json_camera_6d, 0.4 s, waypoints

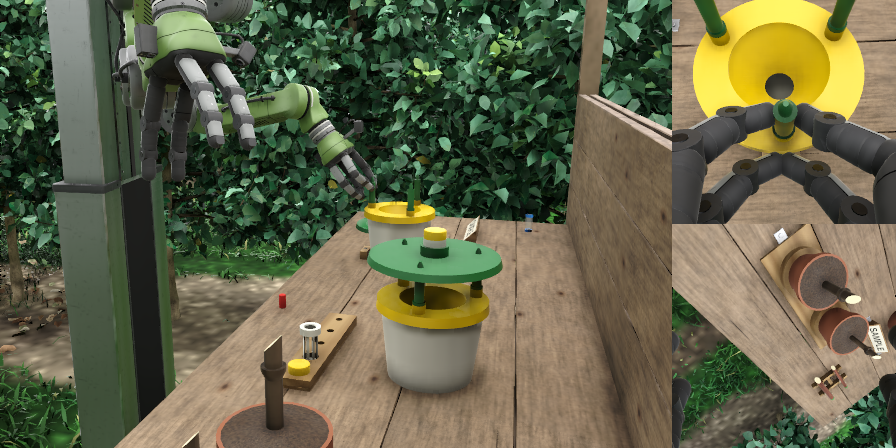R -151 -75 697, 13 99 -11, 65 -16 -74, 126, tips 18 -74 147, 18 74 147, -18 74 147, -18 -74 147. L 67 -78 1493, 60 80 -1, -32 23 -92, 7, tips 19 11 145, 18 -11 145, -18 -6 146, -18 4 146. Base. Camera 453, 0 -97 -25
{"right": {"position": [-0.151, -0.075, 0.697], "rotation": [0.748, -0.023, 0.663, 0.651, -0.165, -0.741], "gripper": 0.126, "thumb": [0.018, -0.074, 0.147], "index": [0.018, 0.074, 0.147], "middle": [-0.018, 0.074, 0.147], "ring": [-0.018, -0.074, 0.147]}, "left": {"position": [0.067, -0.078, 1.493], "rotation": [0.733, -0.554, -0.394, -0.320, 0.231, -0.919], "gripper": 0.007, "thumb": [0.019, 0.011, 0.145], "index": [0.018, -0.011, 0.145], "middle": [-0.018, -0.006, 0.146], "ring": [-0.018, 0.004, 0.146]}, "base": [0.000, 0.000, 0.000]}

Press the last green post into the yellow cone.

{"right": {"position": [-0.151, -0.075, 0.697], "rotation": [0.749, -0.023, 0.663, 0.651, -0.164, -0.741], "gripper": 0.126, "thumb": [0.018, -0.074, 0.147], "index": [0.018, 0.074, 0.147], "middle": [-0.018, 0.074, 0.147], "ring": [-0.018, -0.074, 0.147]}, "left": {"position": [0.067, -0.076, 1.493], "rotation": [0.741, -0.540, -0.398, -0.321, 0.236, -0.917], "gripper": 0.012, "thumb": [0.019, 0.015, 0.145], "index": [0.018, -0.014, 0.146], "middle": [-0.018, -0.009, 0.146], "ring": [-0.018, 0.007, 0.146]}, "base": [0.000, 0.000, 0.000]}
